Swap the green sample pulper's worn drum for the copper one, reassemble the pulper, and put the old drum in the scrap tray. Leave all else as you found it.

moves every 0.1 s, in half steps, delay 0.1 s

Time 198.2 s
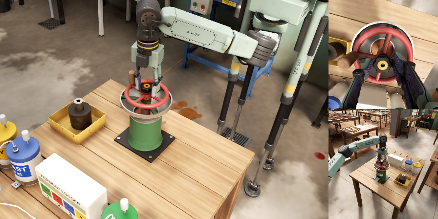C541 R498664465501600500596499474047e581633477

R500500500500390500500
R498500501498388501500
R500500500498388501500
R500500500500390500500
R500500500500390500500
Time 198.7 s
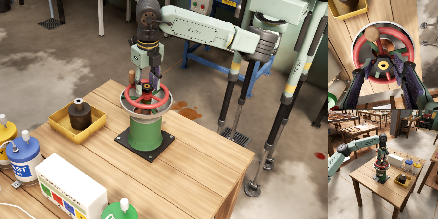C541 R498664465501600500571500570047e582630478

R500500500498388501500
R500500500498390501500
R500500500500388500500
R500500500500388500500
R500500500500388500500
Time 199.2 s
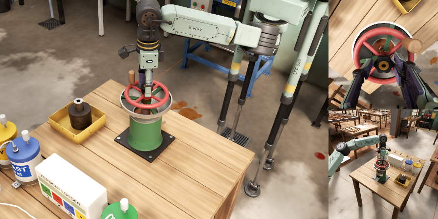C541 R498664465501600500475500597047e583626480

R502498499500388500500e502490504
R500498500500388500500
R500500500499386498500e498508496
R500500500497388499500
R500502500498388501500e500500500
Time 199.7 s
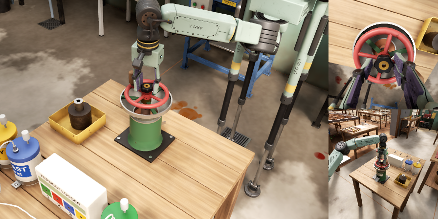C541 R498664465501600500404501527047e583624481

R500500500498388501500e501506497
R500500500500388500500
R500500500500398500500
R500498500500434500500
R500500500500476500500
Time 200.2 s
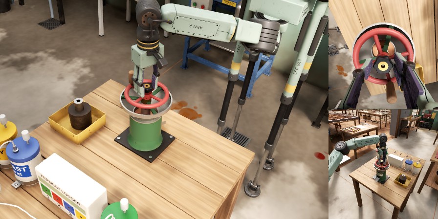C541 R498664465501600500424501435047e584624481

hold
hold
R500500500500500500460
R500500500500500500460
R500500500500500500460
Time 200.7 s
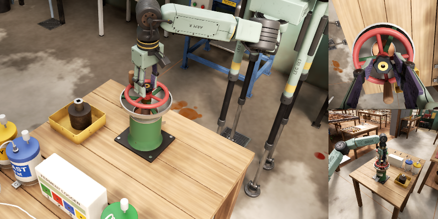C541 R498664464501600500427501431042e584623481

R500500500500500500461
hold
hold
R498500501500508500500
R498500501500544500500
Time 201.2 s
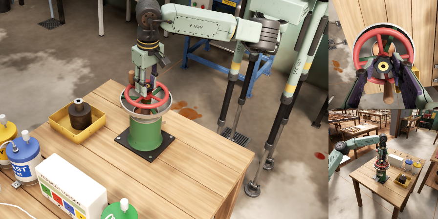C541 R498664465501600500427501432038e584623481

R500500500500582500500
R500500500501600502500
R500500500503602501500
R500500500502606499500
R501500502502606499500
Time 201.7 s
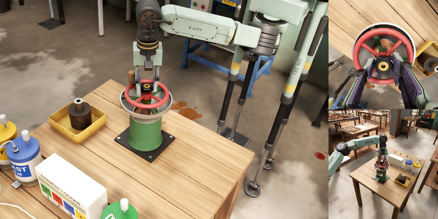C541 R498664464501600500400501504038e583626480

R501500502502604499500
R501500502502602499500
R503500501502604499500
R503500501502606499500
R503500501502604499500
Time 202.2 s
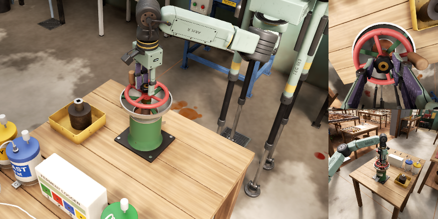C541 R497664465500600499447501585038e582630478

R503500501502604499500
R503500501502602499500
R504500498502604499500
R504500498501606497500
R504500498501604497500
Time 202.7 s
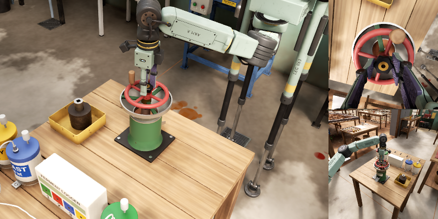C541 R497664465500600499540501592038e582633477

R504500498501604497500
R504500498501604497500
R503500496501604497500
R503500496501602497500
R503500496501602497500e497492504
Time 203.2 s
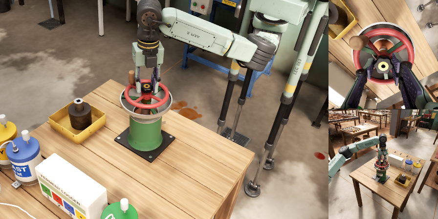C541 R497664465499600500598501519038e581636476

R503500496501606497500
R502500495499604498500
R500500496499604498500
R501500497499604498500
R501500497499596498500
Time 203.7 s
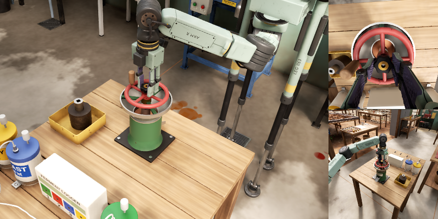C541 R498665465500600501572500430038e581637476

R501500497499562498500
R501500497500524500500
hold
hold
R498500496498502501513
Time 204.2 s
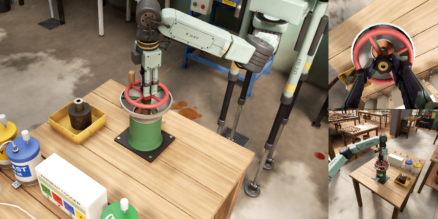C541 R498664465501600500542500409037e580637476

hold
R499500498500502500500
hold
R501496502
R500476500
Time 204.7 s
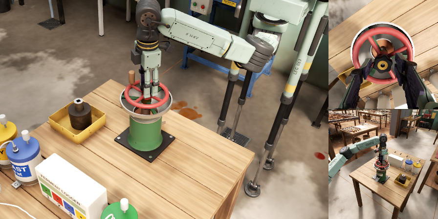C541 R498664465501600500541500409051e580637476

R503450501499500503500
R512434512492500511500
R529432524483500519500
R551448542477500526500
R570470559476500529540
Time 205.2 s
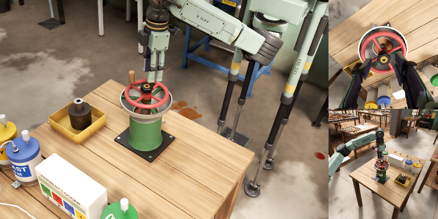C541 R502650468491599491541496409051e585631477

R580482566478500528540
R580486566480500527540
R567490557482500522540
R552492544486500518540
R529496524494500510540
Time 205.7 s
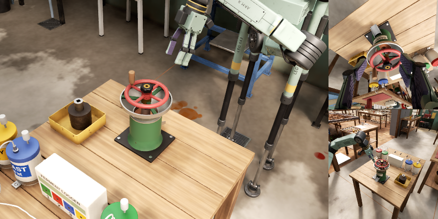C541 R521646484467590471543487411076e616629472

R510500506501500502540
hold
hold
hold
hold
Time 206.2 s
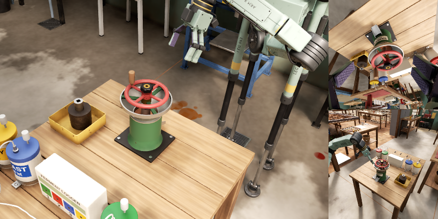C541 R524645486465589470544487411120e620630472

hold
hold
hold
hold
hold
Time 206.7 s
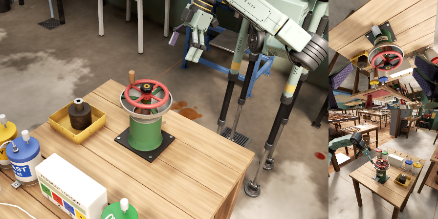C541 R524645486465589470544487411120e620630472

hold
hold
hold
hold
hold
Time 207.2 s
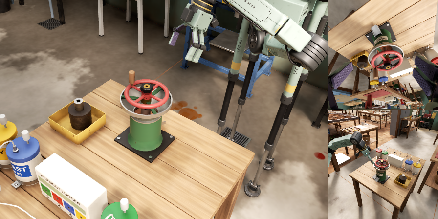C541 R524645486465589470544487411120e620630472

done
